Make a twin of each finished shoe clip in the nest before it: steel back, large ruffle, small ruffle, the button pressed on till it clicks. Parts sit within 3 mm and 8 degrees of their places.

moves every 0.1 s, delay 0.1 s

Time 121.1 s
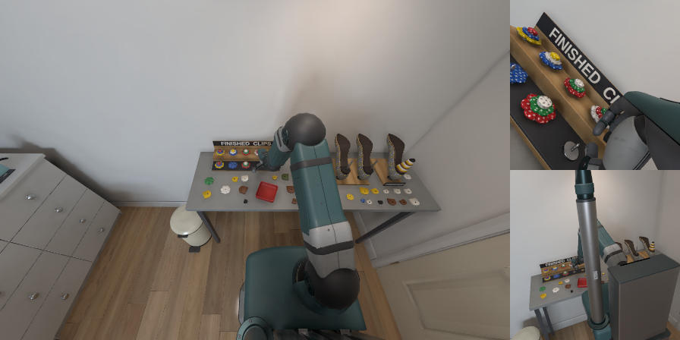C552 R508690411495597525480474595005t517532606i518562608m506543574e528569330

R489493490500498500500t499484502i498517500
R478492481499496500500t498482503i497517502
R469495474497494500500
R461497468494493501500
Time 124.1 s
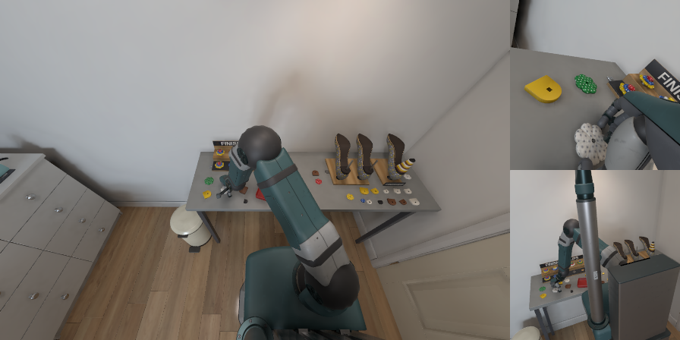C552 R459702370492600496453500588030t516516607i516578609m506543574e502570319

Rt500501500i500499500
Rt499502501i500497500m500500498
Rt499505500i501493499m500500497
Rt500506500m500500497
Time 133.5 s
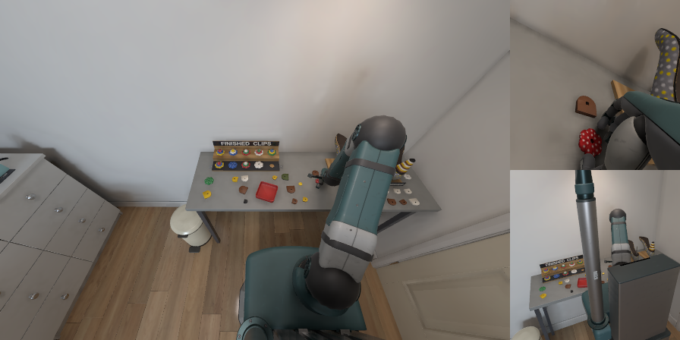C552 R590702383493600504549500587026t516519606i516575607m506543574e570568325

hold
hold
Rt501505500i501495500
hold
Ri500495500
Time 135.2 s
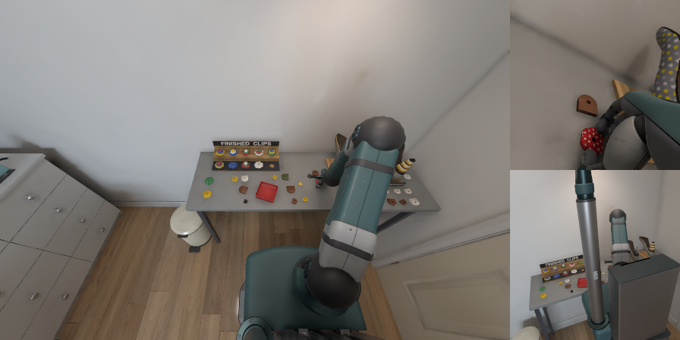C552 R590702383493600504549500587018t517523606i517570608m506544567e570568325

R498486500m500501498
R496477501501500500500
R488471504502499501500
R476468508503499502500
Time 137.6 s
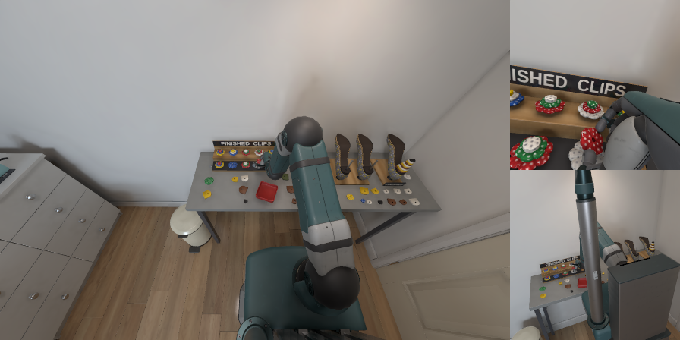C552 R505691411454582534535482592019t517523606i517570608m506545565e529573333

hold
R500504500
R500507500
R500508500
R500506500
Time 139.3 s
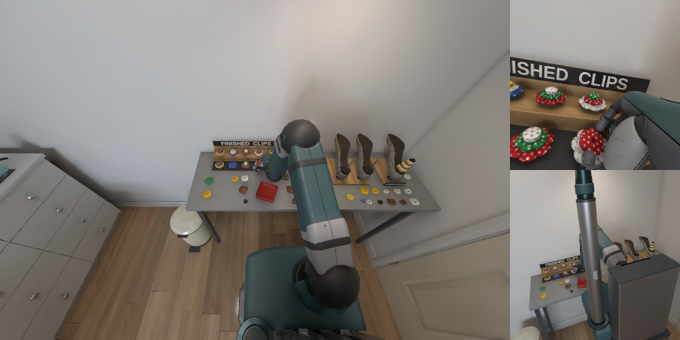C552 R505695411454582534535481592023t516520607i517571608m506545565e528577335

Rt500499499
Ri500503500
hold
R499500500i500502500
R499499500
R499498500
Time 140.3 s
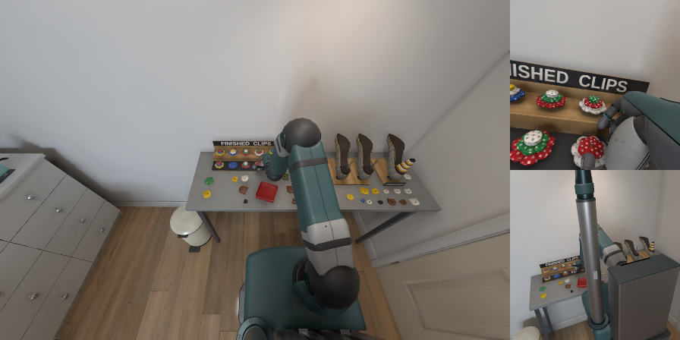C552 R505691410454582534535482592026t516519606i516575608m506544568e529574333

R495465489499498499500m500500505
R488462478498495496500m500500503
R482464468497491493500m500500502
R479469461496488491500
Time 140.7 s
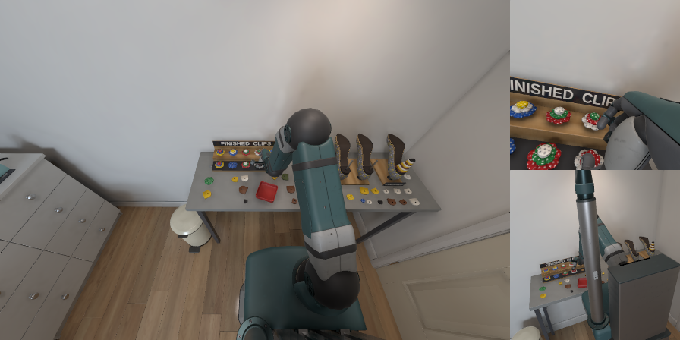C552 R501677402456585529527482595025t516519607i516575608m506544573e528559322

R477474458495487490500
R477480457495486489500
R476483458495485489500
R477485459496484489500
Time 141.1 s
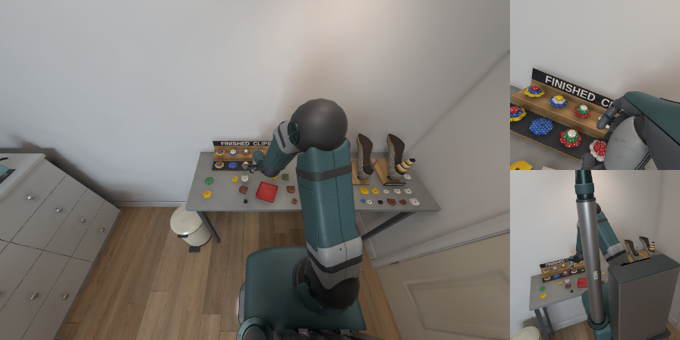C552 R493668384465592516506486599025t516519607i516575608m506543574e527547308

R477486460497484490500
R478487461497484490500
R478487462497484490500
R478487463498483491500
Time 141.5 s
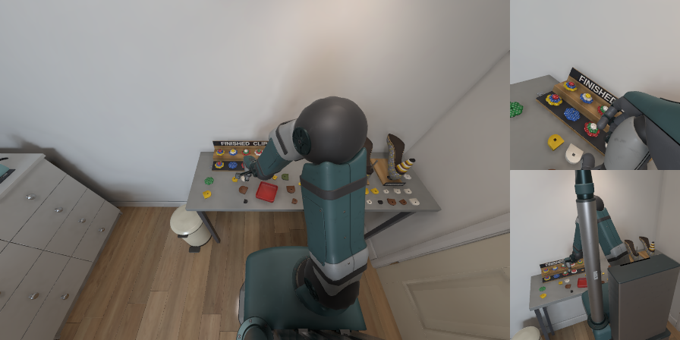C552 R485663368477597505482490598025t516519607i516575608m506543574e526540296

R478487463499483491500
R479488462499483492500
R479487462499483492500
R478487462500483493500
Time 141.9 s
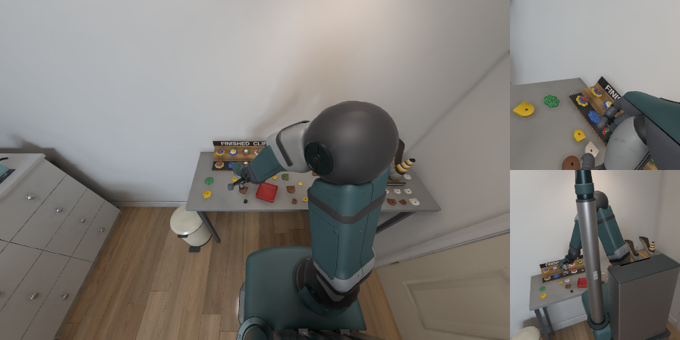C552 R478658353488599501458494591025t516519607i516575608m506543574e527536285

R478487461500482493500
R477487460500482494500
R477486459500482495500
R477486460500484496500
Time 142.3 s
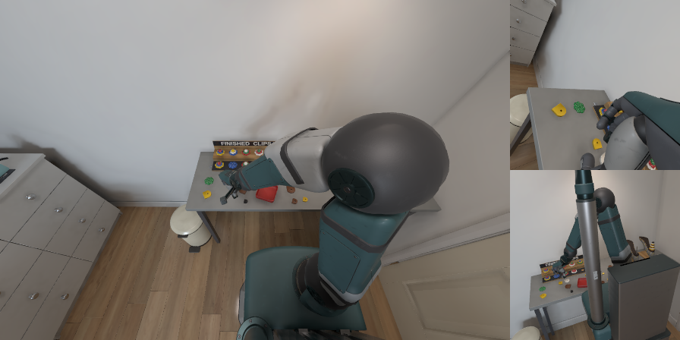C552 R470652338497600500437498577025t516519607i516575608m506543574e530533275

R479487462500485497500
R483490470500489499500
R488494479500493500500
R493497489
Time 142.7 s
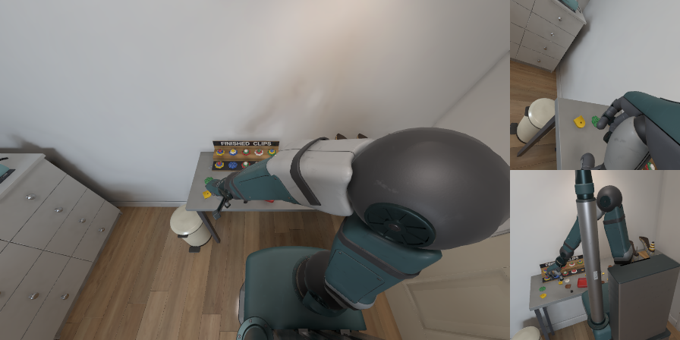C552 R464648326500600501425500567025t516519607i516575608m506543574e533532269

hold
hold
R499500499
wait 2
B500500498
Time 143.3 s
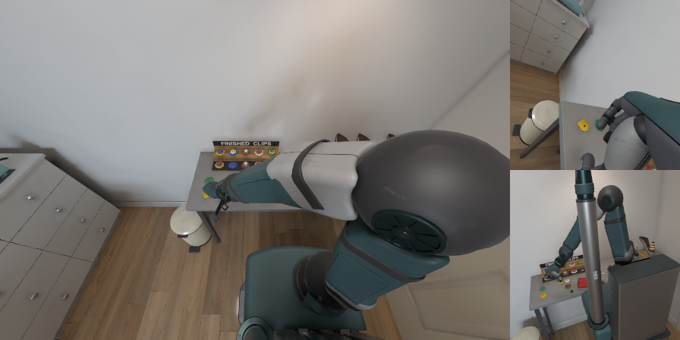C552 R463648324500600500424500565025t516519607i516575608m506543574e534532268

B500500494
B500500486
B500500478
B500500470
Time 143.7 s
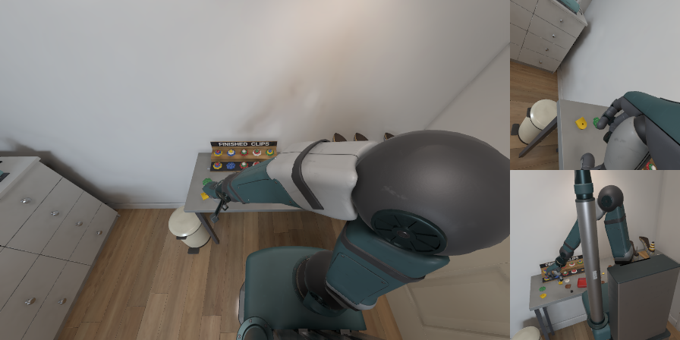C552 R463648324500600500424500565025t516519607i516575608m506543574e534532268

B500500463
R501500501 B500500456
B500500450
B500500444
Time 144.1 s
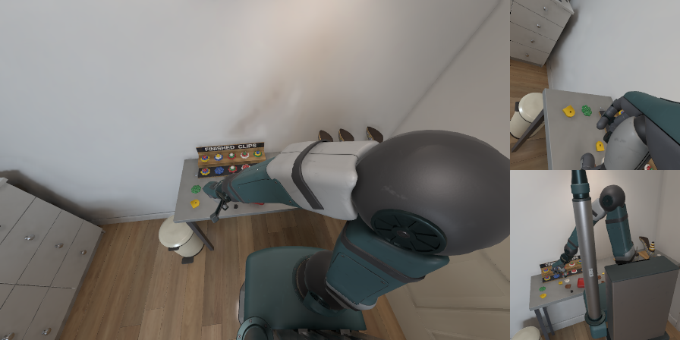C552 R463648325500600500424500565025t516519607i516575608m506543574e534532268

B500500438
B500500432
B500500427
B499500423
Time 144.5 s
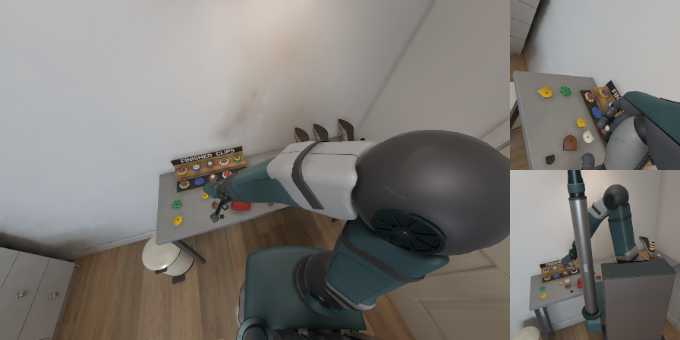C552 R463648325500600500424500566025t516519607i516575608m506543574e534532268

B499500420
B500500417
B500500415
R501500501 B500500413
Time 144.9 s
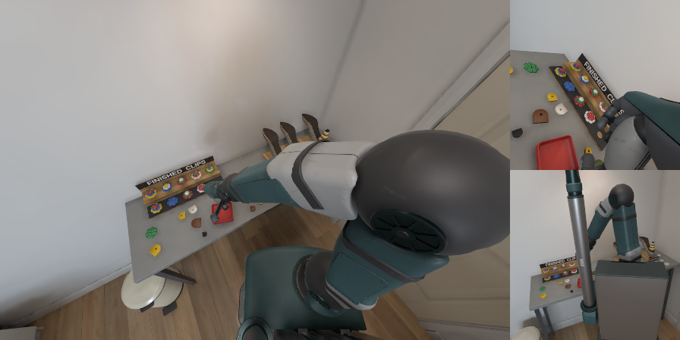C552 R463648325500600500424500566025t516519607i516575608m506543574e534532268

B499500411
B500500411
B500500410
B500500412
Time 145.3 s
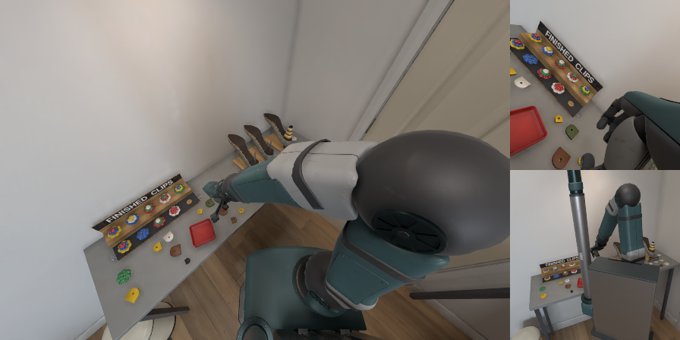C552 R463648325500600500424500566025t516519607i516575608m506543574e534532268

B499500413
B499500416
B500500418
B500500423
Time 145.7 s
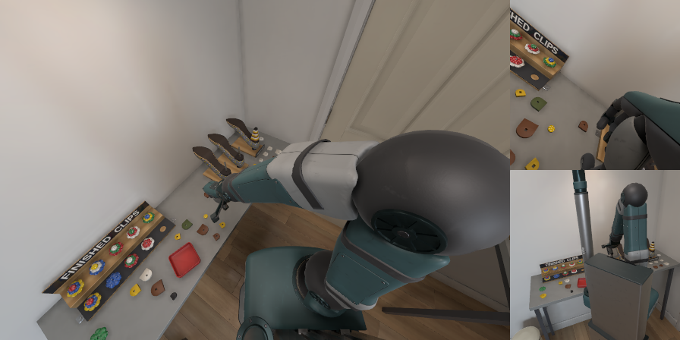C552 R463648325500600500424500566025t516519607i516575608m506543574e534532268

B500500427
B500500432
B500500437
B500500442
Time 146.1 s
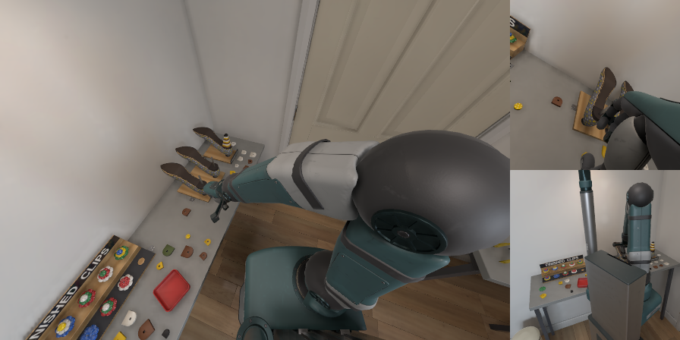C552 R463648325500600500424500566025t516519607i516575608m506543574e534532268

R500500500 B499500448
B499500455
B500500462
B500500469
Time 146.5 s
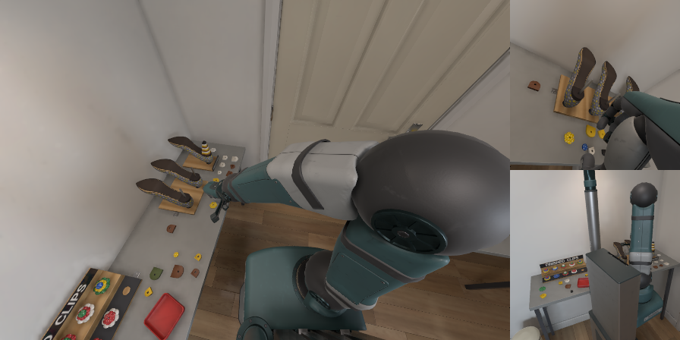C552 R463648325500600500424500566025t516519607i516575608m506543574e534532268

B500500476
B500500484
R499499499 B500500492
B503500498
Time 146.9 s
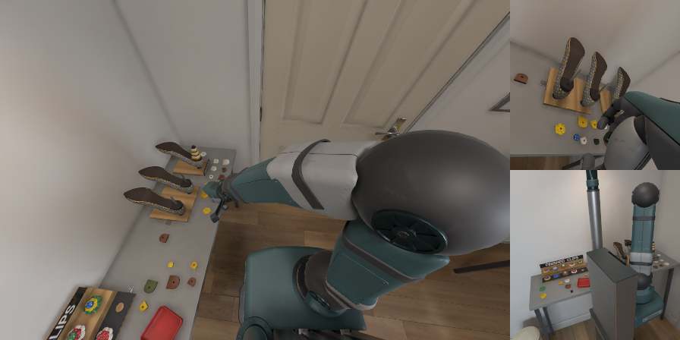C552 R463648325500600500424500566025t516519607i516575608m506543574e534532268

B510500500
B522500501
B533500501
B543500502
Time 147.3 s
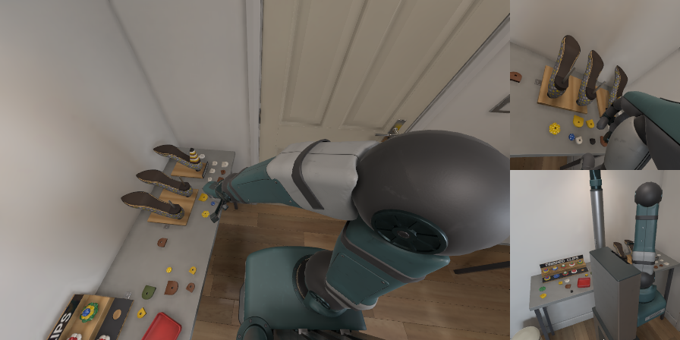C552 R463647325500600500424500565025t516519607i516575608m506543574e534532268

B551500502
B559500502
B565500501
B569500501
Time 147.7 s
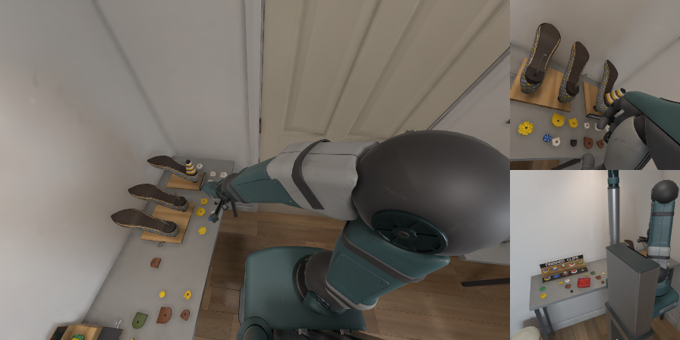C552 R463648325500600500424500565025t516519607i516575608m506543574e534532268

B570500500
B571500500
B569500500
B566500500
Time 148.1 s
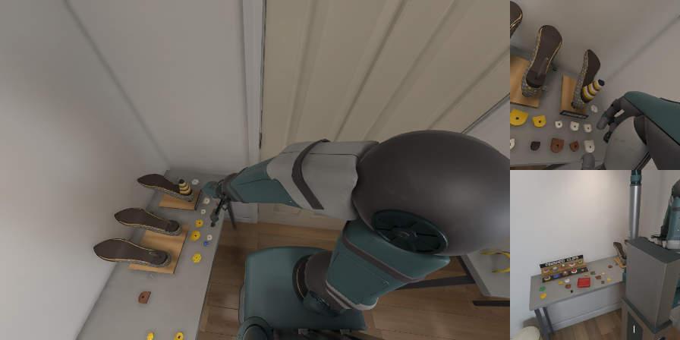C552 R463648324500600500424500565025t516519607i516575608m506543574e534532268

B561500500
B555500500
B546500500
B536500500
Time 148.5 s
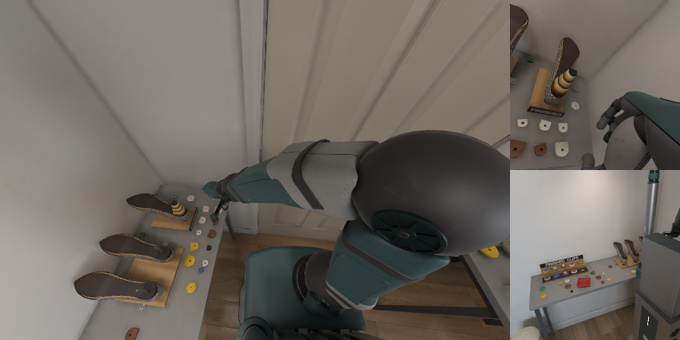C552 R463648324500600500424500565025t516519607i516575608m506543574e534532267

B525500500
B515500500
hold
hold
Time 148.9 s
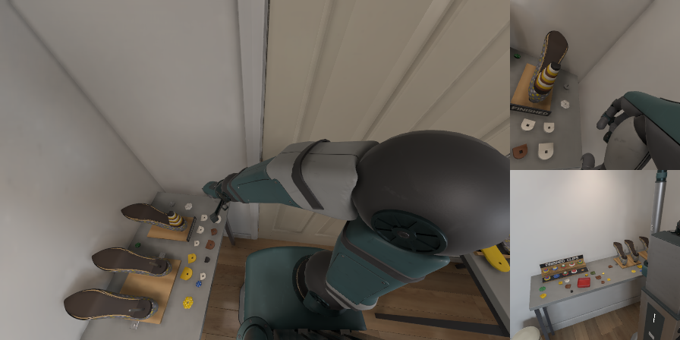C552 R463648324500600500424500565025t516519607i516575608m506543574e534532268

hold
hold
hold
hold
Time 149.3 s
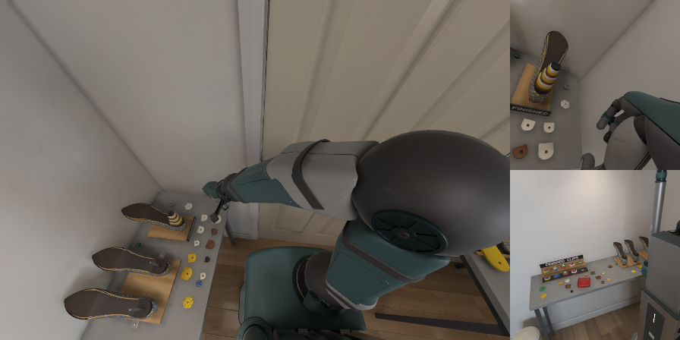C552 R463648324500600500424500565025t516519607i516575608m506543574e534532268

hold
B500500503
B500500512
B500500527
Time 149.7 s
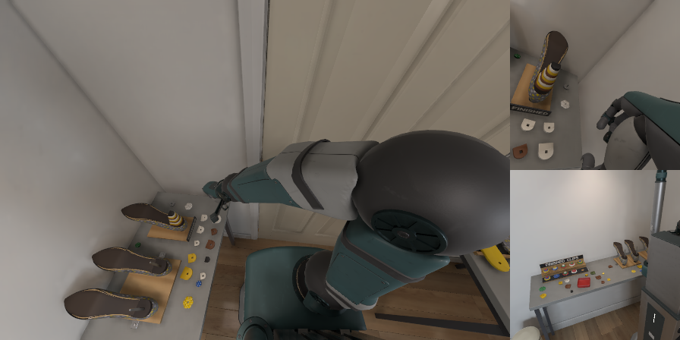C552 R463648324500600500424500565025t516519607i516575608m506543574e534532268

B500500543
R499500499 B500500556
B500500566
B500500573
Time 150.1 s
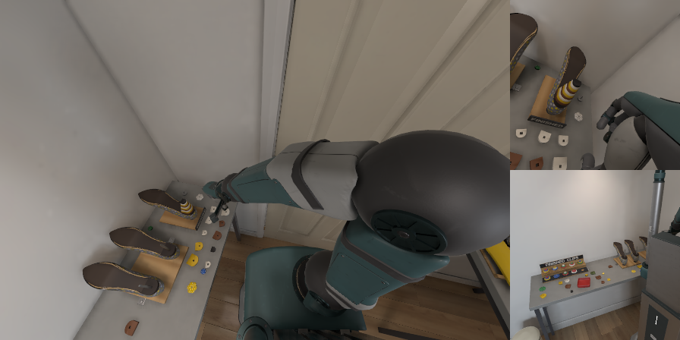C552 R463648324500600500424500565025t516519607i516575608m506543574e534532268

B500500577
B500500576
B500500573
B500500568
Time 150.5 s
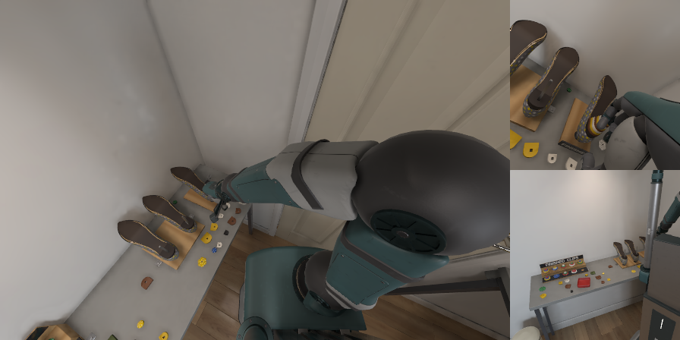C552 R463648324500600500424500565025t516519607i516575608m506543574e534532268

B500500559
B500500547
B500500532
B500500517
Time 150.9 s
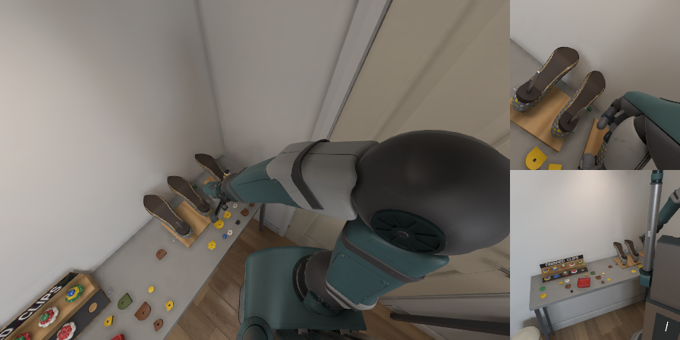C552 R463648324500600500424500565025t516519607i516575608m506543574e534532268

R501500500
R501500501
hold
hold
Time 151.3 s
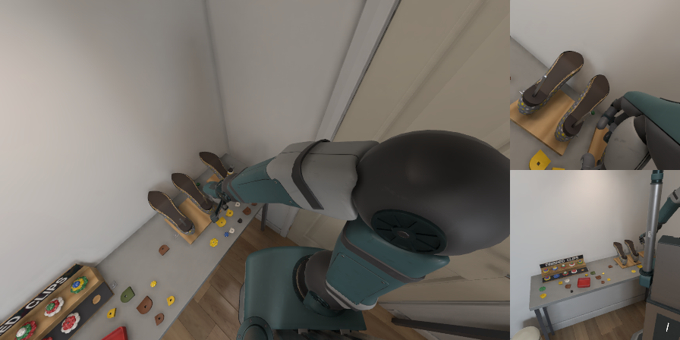C552 R463648325500600500424500565025t516519607i516575608m506543574e534532268

Ri501499501m500498500
Ri502497502m500499502
Rm500501504
Ri502497502m499501504
Ri502502502m499501504
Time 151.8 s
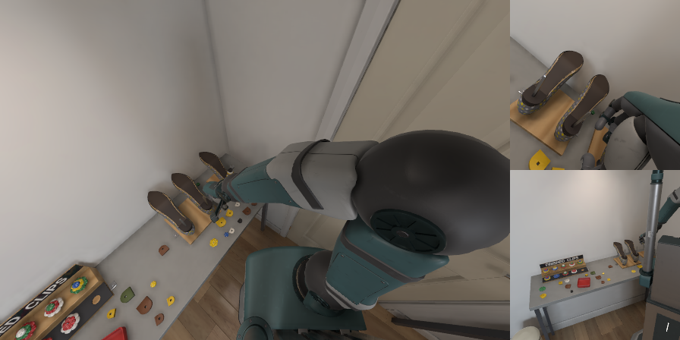C552 R463648325500600500424500565024t516519607i518572610m506543577e534532268

Rm499501504
Ri502504502m500502504
Rm500502504
Ri501502502m500502504
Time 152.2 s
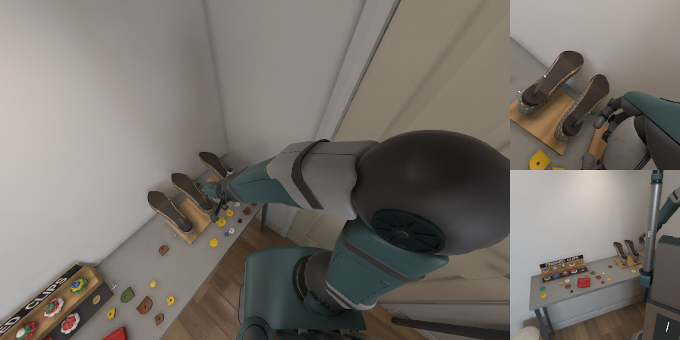C552 R463648325500600500424500565026t516519607i520575612m505545582e534532268

Ri501502501m500502504
Ri501502501m500502504
Ri500502501m500502504
Rm500502504
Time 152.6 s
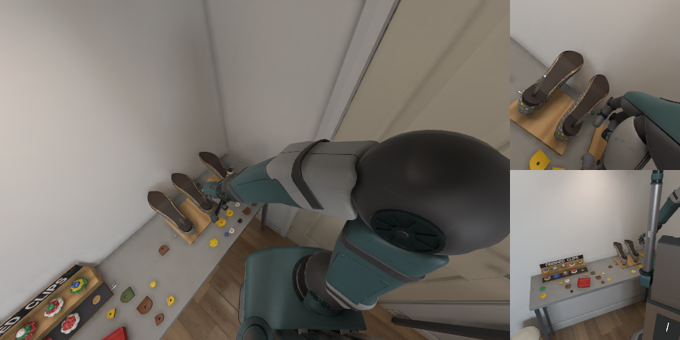C552 R463648325500600500424500565029t517519607i522578614m505547587e534532268

Ri500501501m500502503
Rt500496504i500508502m500504506
Rt501483512i500522502m500514515
Rt500466512i500538497m499543523
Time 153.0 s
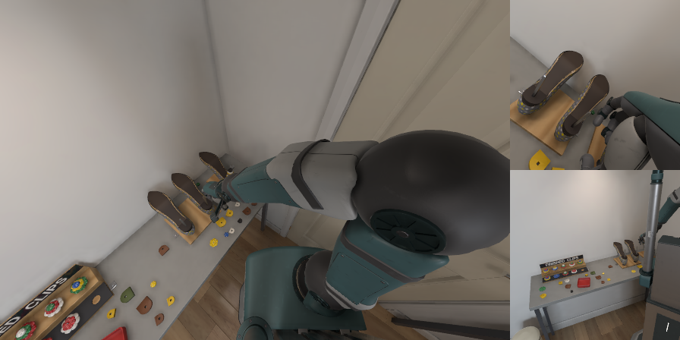C552 R463648325500600500424500565040t517514612i521587617m505552595e534532268

Rt499454499i500539492m499569516
Rt496460488i500527491m499561505
Rt498476487i500515493m500537496
Rm500519494
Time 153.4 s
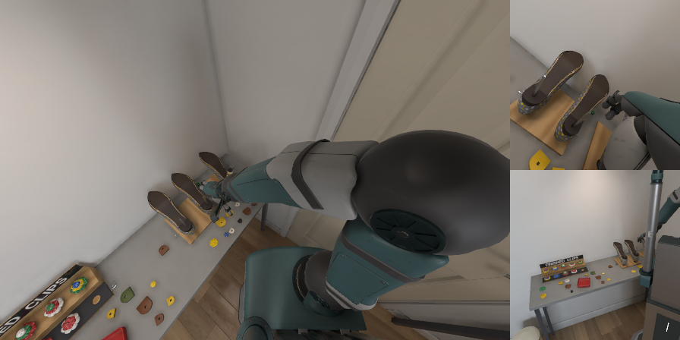C552 R463648325500600500424500565096t514466609i522626608m504621612e534532268

Rt501498497
R500500501
R498503505499501499500
R496506511499501498500
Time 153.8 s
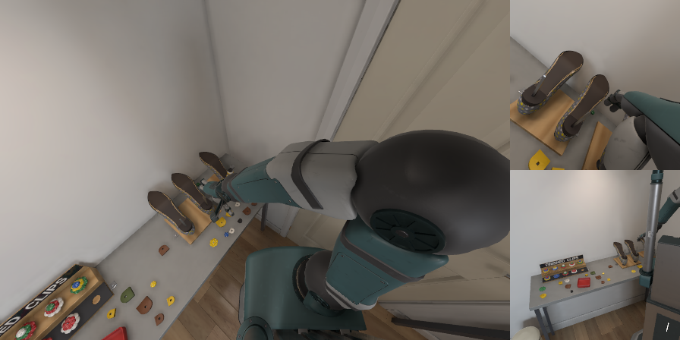C552 R463648325500600500425500566096t515464606i522629607m504630609e533532269

R492512521498502497500
R489516529497503496500
R486520534496503495500
R484522537496502495500
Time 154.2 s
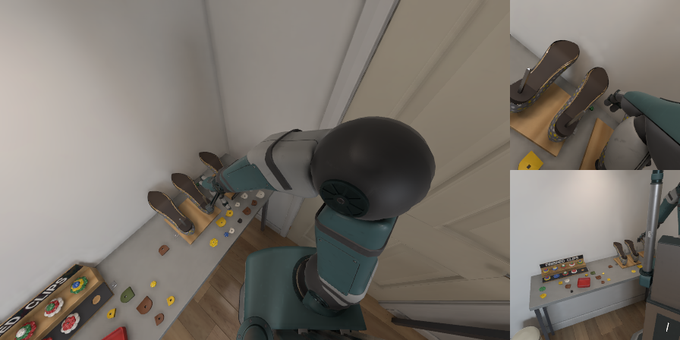C552 R458654336506600495427508568096t516464606i522629607m504630609e523535279

R483523538496502494500
R482523538496501494500
R480523537497500494500
R479524534497498495500
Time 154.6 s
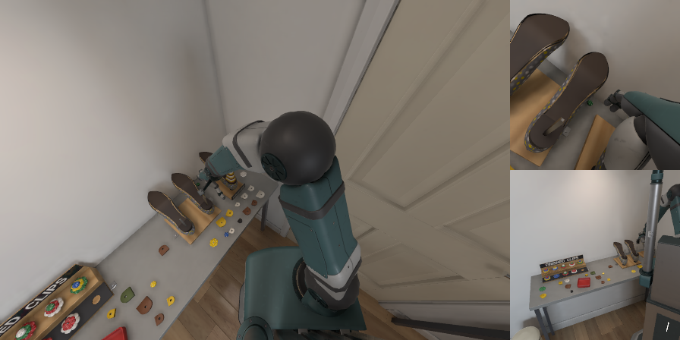C552 R451664351515598489429518568096t516464606i522629607m504630609e510545294

R480524530497497495500
R482522526497497495500
R486517520498498497500
R490511513499498498500
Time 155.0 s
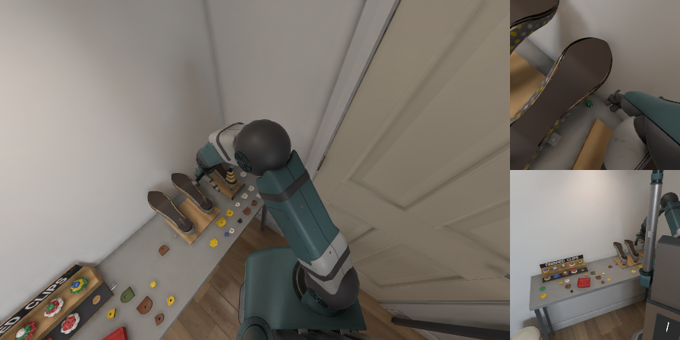C552 R444673361522596485428527565096t516464606i522629607m504630609e501556304

R496505506
hold
R500500500
hold
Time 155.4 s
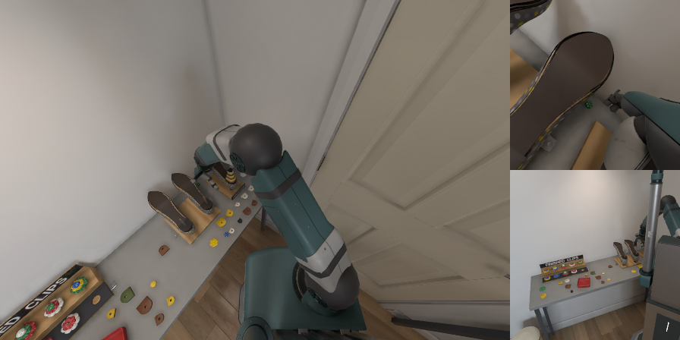C552 R442674363523596485428527564096t516464606i522629607m504630609e500559306

hold
hold
R497505503500499499500
R492511506499497498500
R486520509499495497500
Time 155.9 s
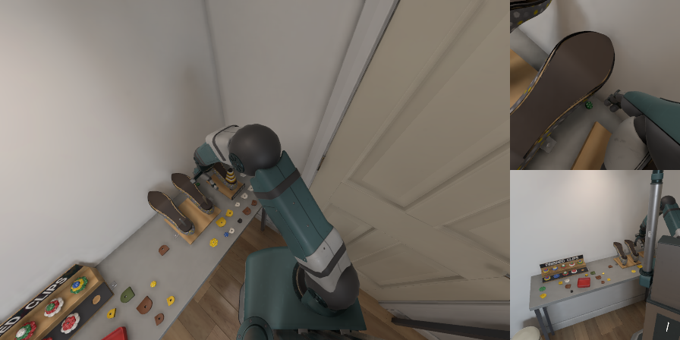C552 R441676364525596485427529562096t516464606i522629607m504630609e498561308

R483526511499494497500
R483529511500494497500
R485529509500494497500
R489526506500496498500
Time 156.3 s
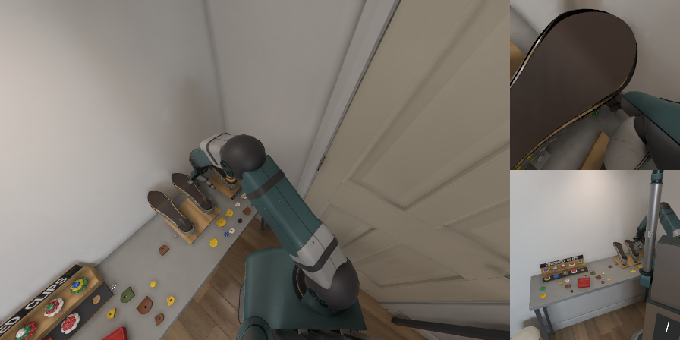C552 R435687368530594486424533555096t516464606i522629607m504630609e491573313

R494521503500498499500
R498515500
R500510499
R503504498499500499500
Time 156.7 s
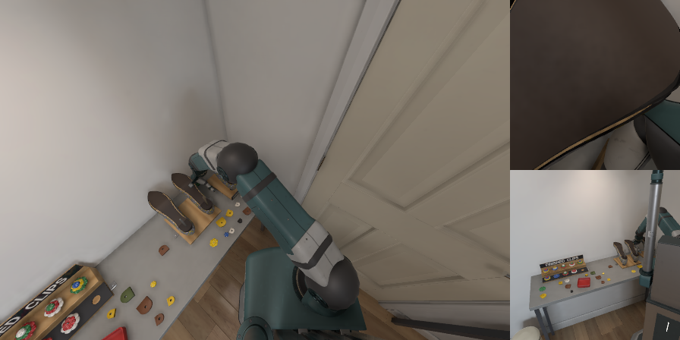C552 R433694369532594486423534554096t516464606i522629607m504630609e489579315

R507499496498500498500
R511497494497501497500
R513497492496501496500
R514497492496501496500
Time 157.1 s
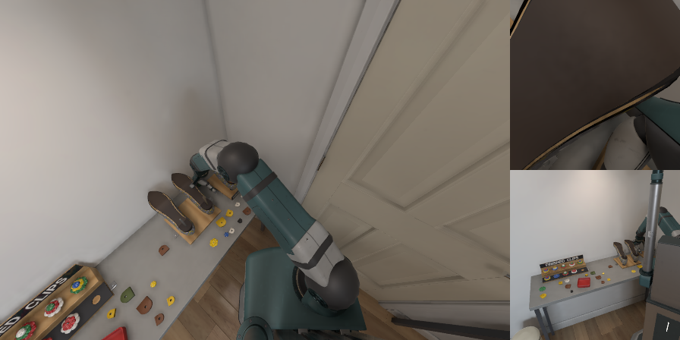C552 R437694367535592482425539553096t516464606i522629607m504631608e490578315

R515497492497502497500
R516498491497502498500m500499500
R515498492498502498500
R513499493498502498500
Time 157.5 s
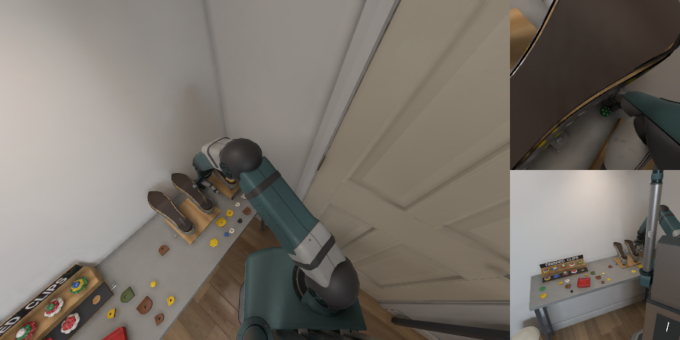C552 R443693363537590478427543553096t516464606i522629607m504630608e492574314

R510498495499502499500
R503495498501504502500
R497492502503506505500
R494492504506507508500
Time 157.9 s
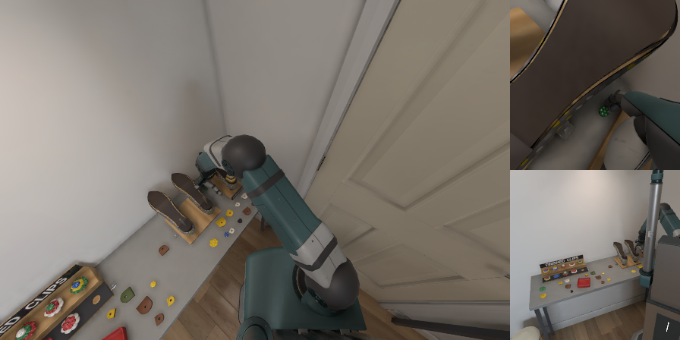C552 R444691362534591477429541558096t516464606i522629607m504630608e494571313

R493493506508507510500
R493495506509507512500
R493497507509507512500
R492498507509507513500
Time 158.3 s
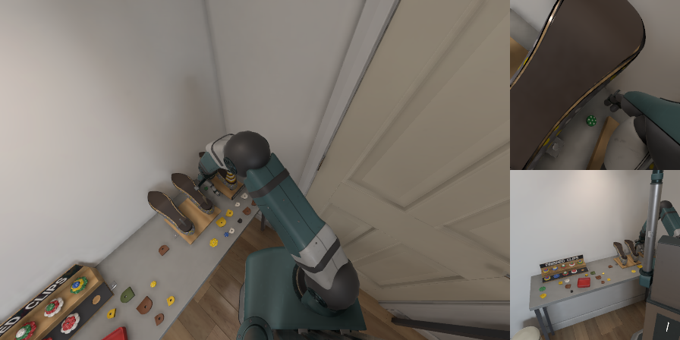C552 R441689365517598486431522569096t516464606i522629607m504630608e495567311

R492498508508507513500
R492498507508506512500
R493499507507505511500
R496500504504503507500
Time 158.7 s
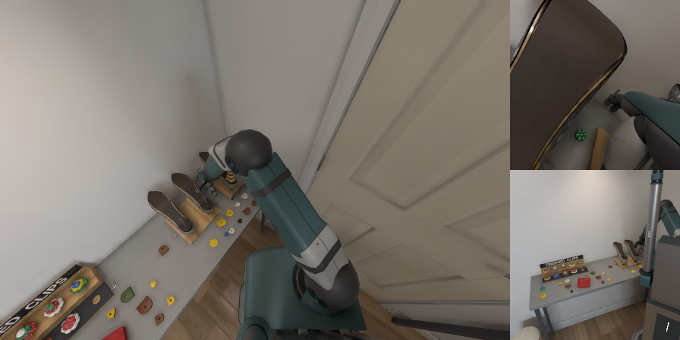C552 R437688368499600496435502576096t516464606i522629607m504630608e496566311

hold
R500500500
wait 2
Rt500502502i499498503m500493503
Rt500508508i496490510m499466507
Rt501515513i495485513m500429492
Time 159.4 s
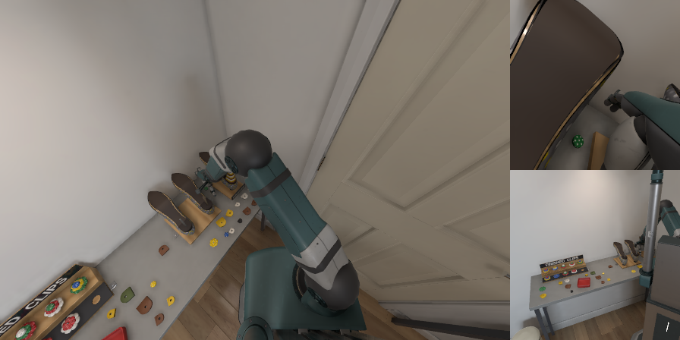C552 R436688369497600498436500577096t516465607i521629608m504626610e496566311

Rt498519513i495479513m502425467
Rt501517510i497483509m503449460
hold
Rt501505502
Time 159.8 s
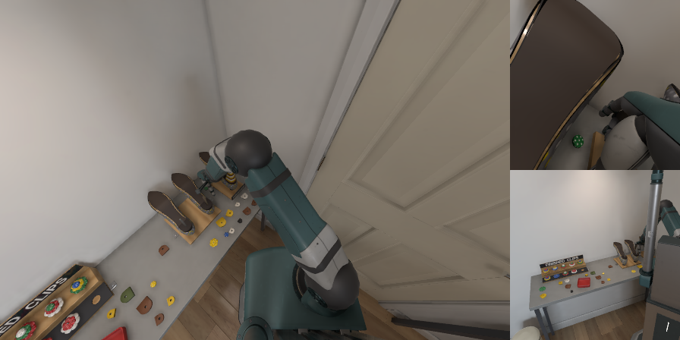C552 R436688369497600497436500577077t515485622i516608623m506546580e496566311

hold
Rt499511502i500495502
R500501501t499516501i500489502
R499503501500501501500t499516498i500488501
